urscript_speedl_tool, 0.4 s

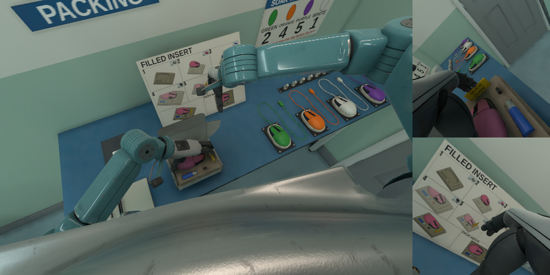R 31 443 394, 0 100 0, -22 0 98, 96, tips 15 -12 123, 21 106 124, 4 106 125. L -44 566 214, 7 100 3, -90 8 -42, 96, tips 17 28 114, 23 -116 118, 5 -115 121. Base. Head -13 62. Camera 685, 0 88 47, 100 0 0

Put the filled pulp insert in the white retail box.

speedl(in_tool([0.000, 0.000, 0.000, 0.00, 0.00, 0.00]), a=5) # right
rq_move(0) # right
set_thumb([0.000, 0.000, 0.000]) # right
set_index([0.000, 0.000, 0.000]) # right
set_middle([0.000, 0.000, 0.000]) # right
speedl(in_tool([-0.044, -0.002, 0.043, 0.02, 0.01, 0.00]), a=5) # left
rq_move(0) # left
set_thumb([0.000, 0.000, 0.000]) # left
set_index([0.000, 0.000, 0.000]) # left
set_middle([0.000, 0.000, 0.000]) # left
set_base([0.000, 0.000, 0.000])
set_head([0.00, 0.00])
